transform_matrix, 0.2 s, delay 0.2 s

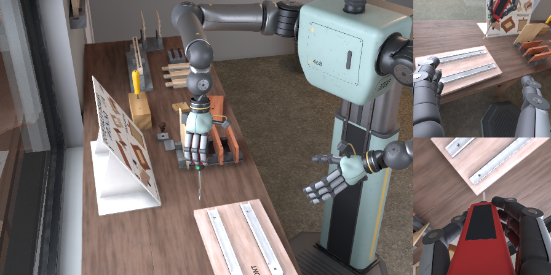R 567 -130 228, 14 14 -98, 85 50 19, 36, tips 0 -25 144, 23 24 147, 0 29 146, -23 27 147. L 419 186 250, 46 -75 -48, -81 -57 12, 126, tips 0 76 145, 23 -74 147, 0 -74 147, -23 -74 147. Base. Camera 1460 939 1204, -55 -63 -55, -75 66 -2
right matrix: -0.513 0.848 0.136 0.567 0.857 0.497 0.136 -0.130 0.048 0.187 -0.981 0.228; gripper: 0.036; thumb: 0.000 -0.025 0.144; index: 0.023 0.024 0.147; middle: 0.000 0.029 0.146; ring: -0.023 0.027 0.147
left matrix: 0.359 -0.814 0.456 0.419 -0.334 -0.569 -0.752 0.186 0.871 0.118 -0.476 0.250; gripper: 0.126; thumb: 0.000 0.076 0.145; index: 0.023 -0.074 0.147; middle: 0.000 -0.074 0.147; ring: -0.023 -0.074 0.147
base: 0.000 0.000 0.000

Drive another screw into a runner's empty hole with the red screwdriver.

right matrix: -0.580 0.814 -0.018 0.569 0.815 0.580 -0.003 -0.070 0.008 -0.016 -1.000 0.204; gripper: 0.021; thumb: 0.000 0.006 0.130; index: 0.023 0.004 0.140; middle: 0.000 0.019 0.143; ring: -0.023 0.009 0.141
left matrix: 0.357 -0.815 0.457 0.419 -0.334 -0.568 -0.752 0.187 0.872 0.116 -0.476 0.250
